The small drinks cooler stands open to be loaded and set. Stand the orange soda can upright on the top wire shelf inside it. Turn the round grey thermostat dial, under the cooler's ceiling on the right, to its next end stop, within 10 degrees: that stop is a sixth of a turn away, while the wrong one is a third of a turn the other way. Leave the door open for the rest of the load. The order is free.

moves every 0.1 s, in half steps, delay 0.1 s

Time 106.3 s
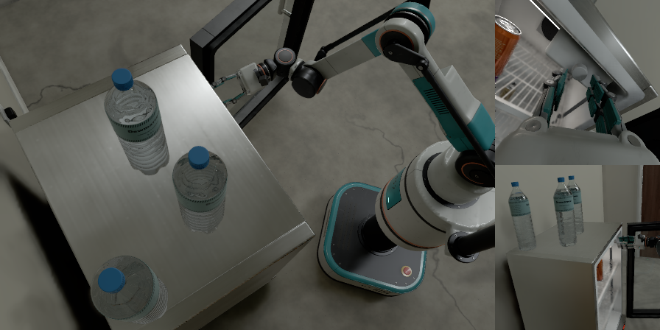C567 R497772419414509450452450572047e609680410

R482496484
R486496489
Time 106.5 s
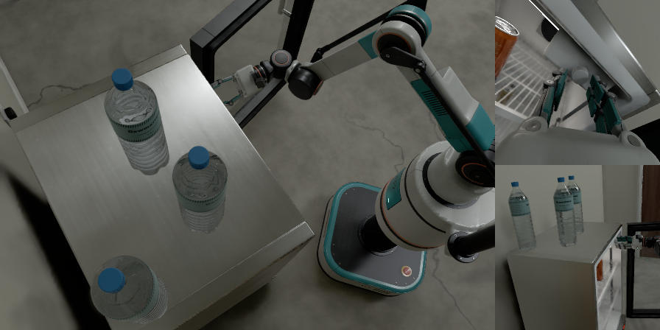C567 R495772417414508449452450572047e608681409

R492496493
hold
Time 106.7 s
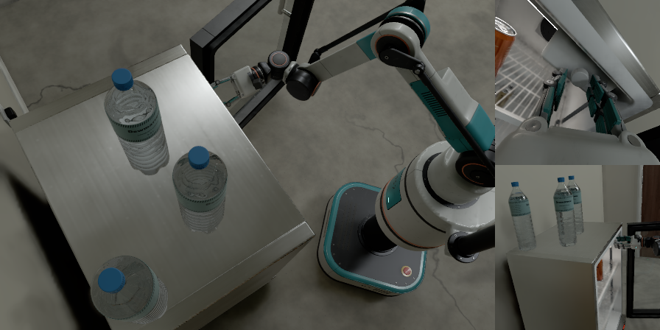C567 R493772416414508449452450572047e607681409

hold
R502498499500500500474
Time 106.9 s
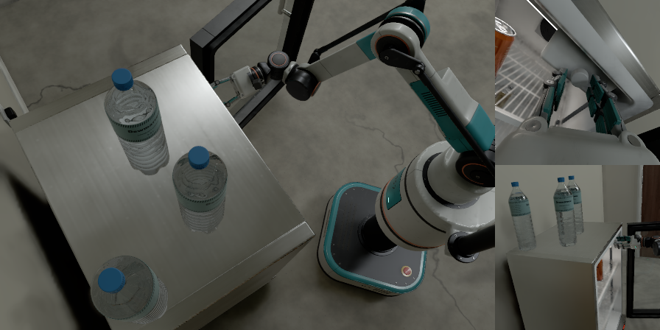C567 R493771416414508449452450572047e607681408

hold
hold
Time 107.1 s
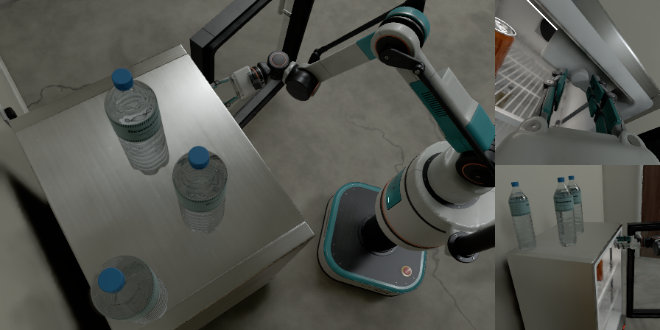C567 R493772416414508449452450572043e607681408

hold
hold
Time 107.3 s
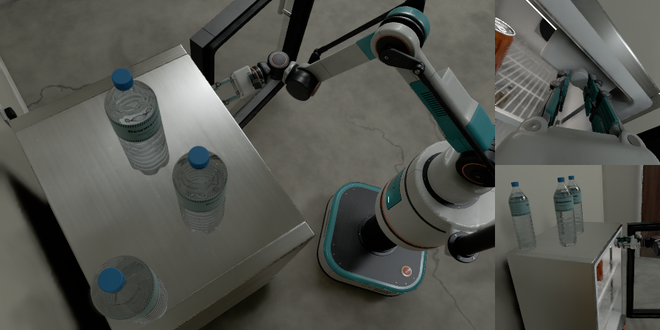C567 R493771416414508449453450573033e607681408

hold
hold
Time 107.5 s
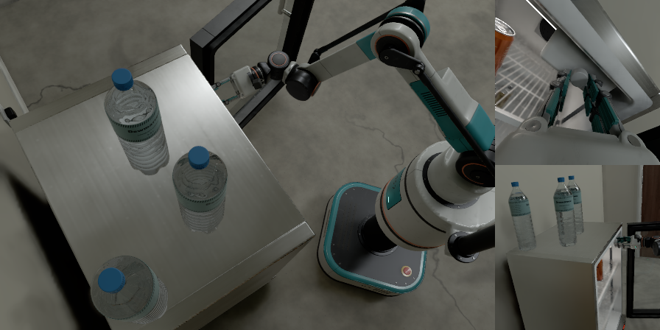C567 R493771416414508449453450573033e607681408

hold
R503498496494498496500
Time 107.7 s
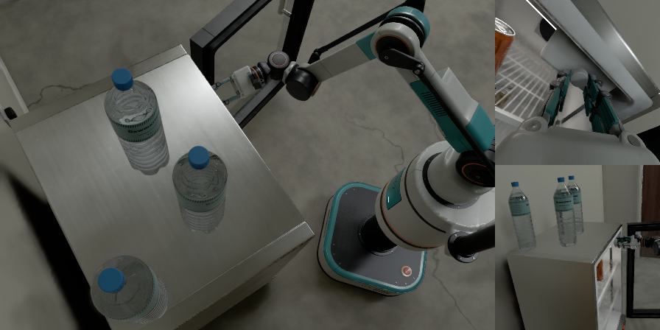C567 R493771416414508449453450573033e607681408

R503498496488498493500
R502498495481500487500
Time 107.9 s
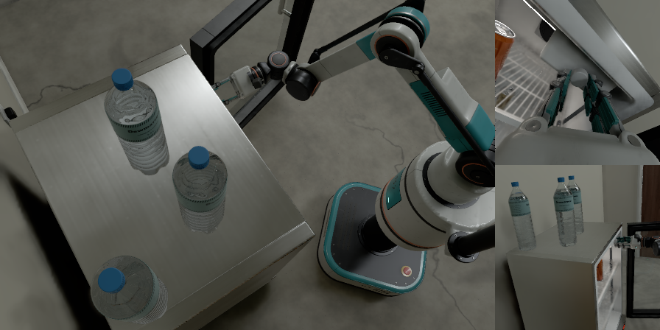C567 R493771416414508449452454574033e607681409

R504500494475500483500
R504498494471500480500
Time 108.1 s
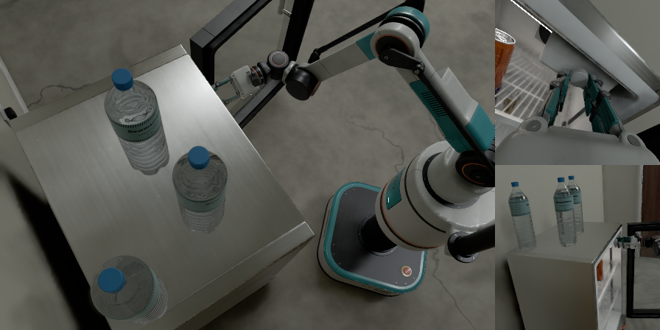C567 R494772416415508448449463578033e607681409

R504498494468498479500
R504498494468498479500
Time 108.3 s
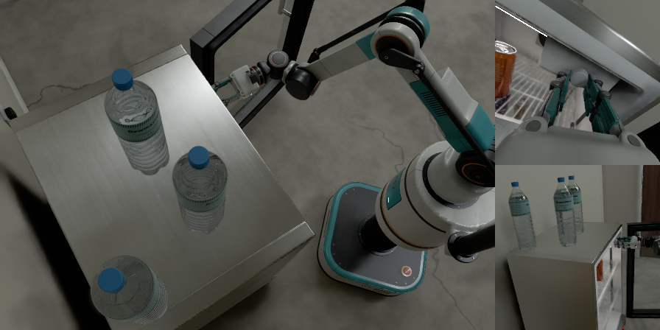C567 R494772415415508447447476581033e607681409

R504498494468500479500
R504498494468500479500
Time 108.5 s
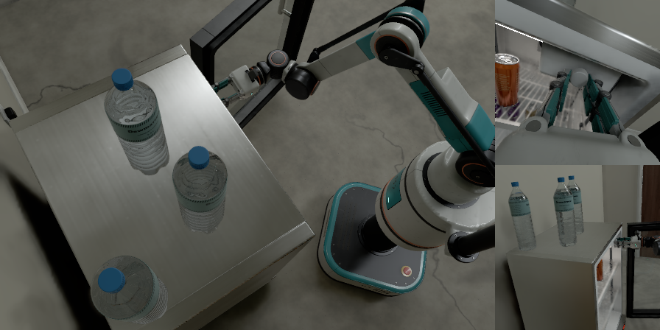C567 R494772415416508446446490583033e607681409

R504498494470498479500
R504498494471498480500
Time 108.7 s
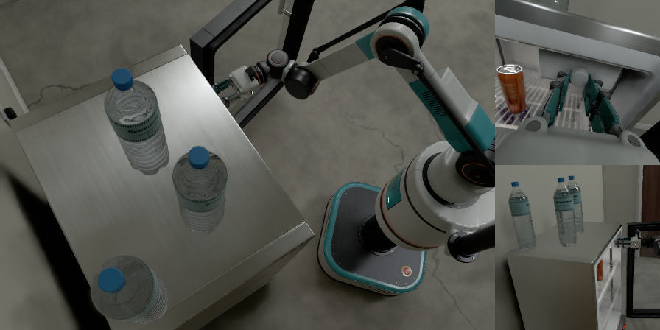C567 R494772415417508445445505584033e607682409

R504498494468498479500
R504496494468498479500
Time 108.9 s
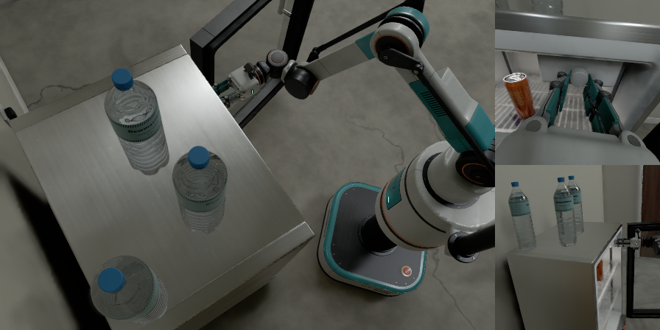C567 R494772414417508444446519582033e607682409

R504496494470498479500
R504496494471498480500
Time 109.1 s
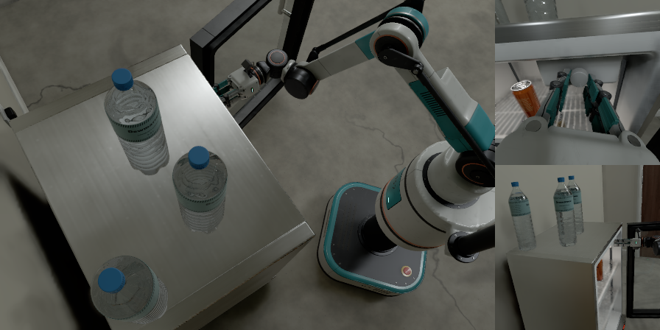C567 R495772414418508443448530580033e607682409

R504496494474498481500
R502496495480498485500
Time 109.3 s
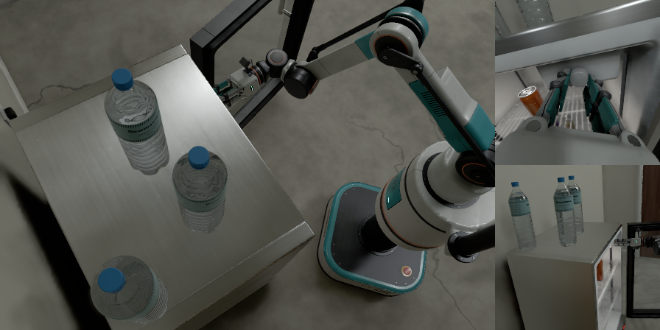C567 R495771414419508442451545575033e607682409

R503496496487498491500
hold
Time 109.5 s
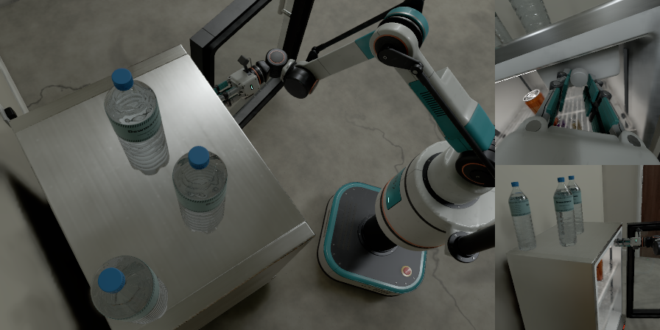C567 R495771414419508442453551572033e607682409

hold
R501498497497500499515
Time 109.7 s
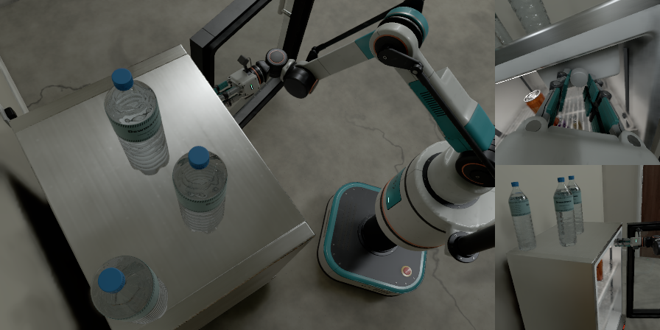C567 R495771414419507442453552571033e607682409

R501498497500500500500
hold
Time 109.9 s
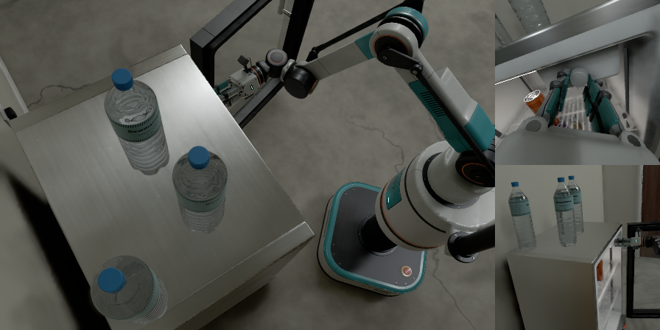C567 R495771414419507442453552571033e607682409

R504496498
R512496507501498497500
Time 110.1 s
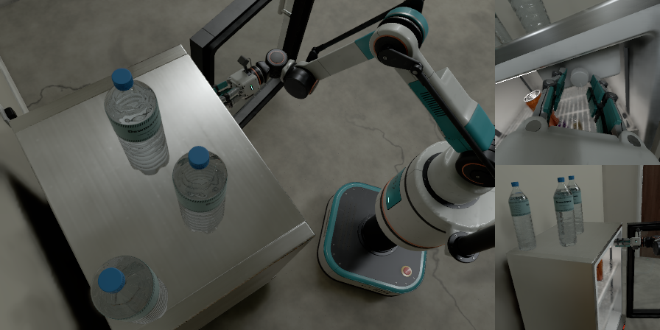C567 R495772413419507442453552571048e607682409

R523496516503496496503
R535492523506494495500
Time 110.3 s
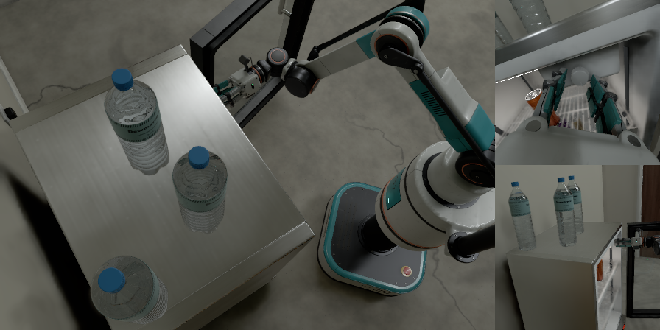C567 R497771414420509441453552571050e607682410

R545488530511494495512
R554482535518494496500
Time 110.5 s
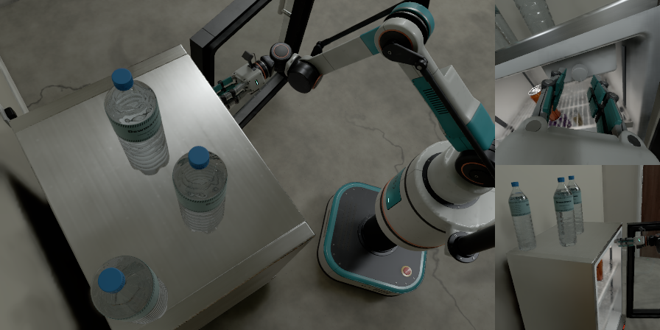C567 R501771417421512439453551572054e609680411

R554478536523494498512
R551476534527492501500
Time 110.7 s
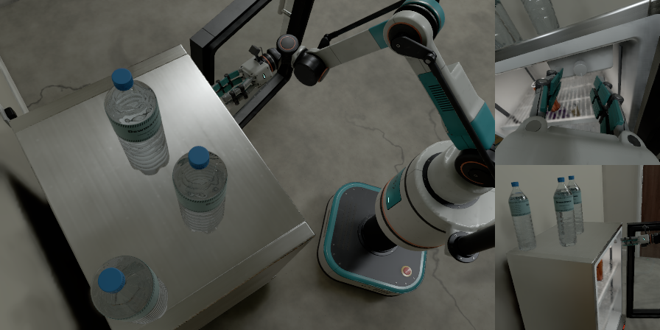C567 R507769422423518439452546574066e613676412

R545476530525494502505
R532482521516496501500
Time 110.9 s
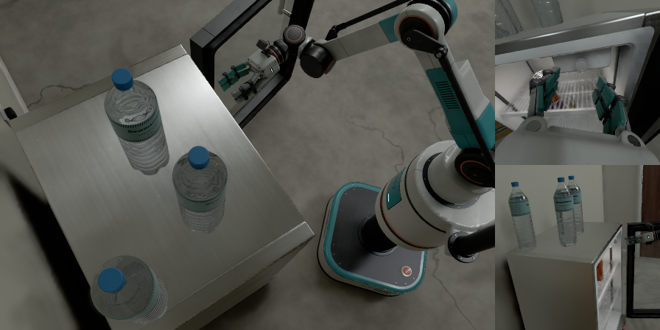C567 R512767425425524439449538577076e618672413

R519486513509498500500
R510492507506498499500
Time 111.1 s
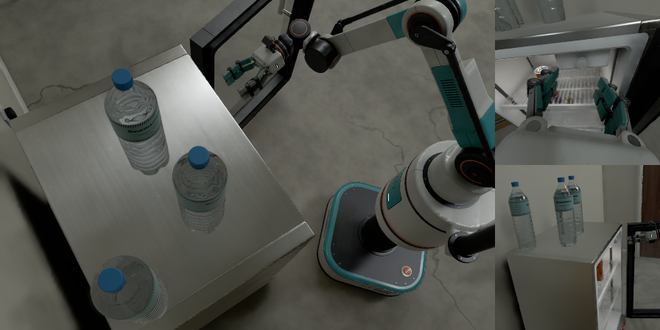C567 R515765428425526439448534579078e621668413

hold
hold
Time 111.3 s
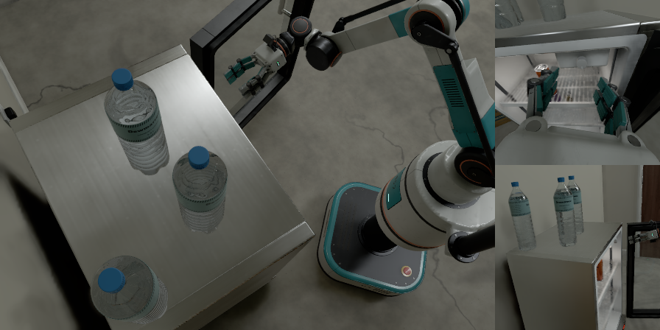C567 R516765428426528439448532579078e622667413

hold
hold
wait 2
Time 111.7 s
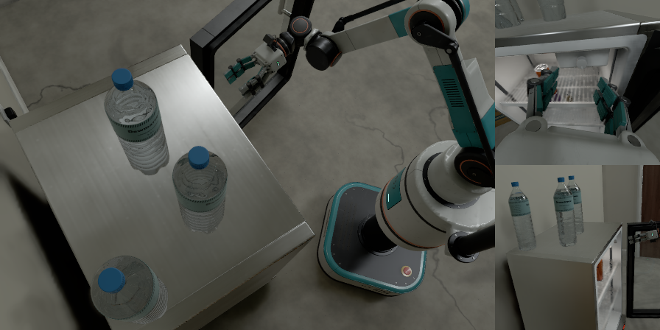C567 R516765428426528439448532579078e622667413

hold
hold
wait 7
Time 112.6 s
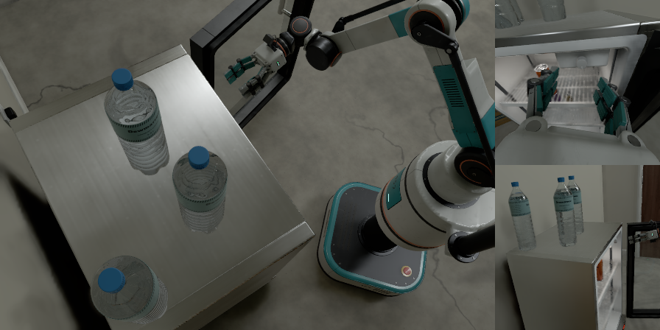C567 R516765428426528439448532579078e622667413

done
